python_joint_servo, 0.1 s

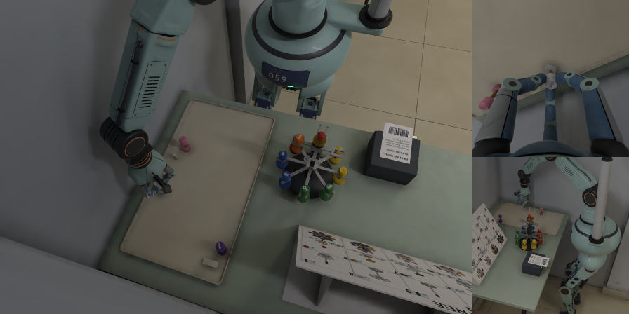R joints 24 52 83 3 40 32, 525 -238 848, 0 0 -100, 53 -85 0, 17, tips 0 -16 146, 16 9 146, -14 9 146. Torso joints 313. Base. Camera 770 129 1677, -41 -20 -89, -32 95 -7
arm.servo_j([0.414, 0.905, 1.453, 0.048, 0.706, 0.565])
arm.gripper.move(0.017)
arm.move_thumb(0.000, -0.016, 0.146)
arm.move_index(0.016, 0.009, 0.146)
arm.move_middle(-0.014, 0.009, 0.146)
torso.move(0.313)
base.move(0.000, 0.000, 0.000)

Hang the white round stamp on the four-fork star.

arm.servo_j([0.414, 0.888, 1.459, 0.048, 0.717, 0.565])
arm.gripper.move(0.003)
arm.move_thumb(0.000, -0.007, 0.142)
arm.move_index(0.004, 0.003, 0.141)
arm.move_middle(-0.003, 0.001, 0.140)
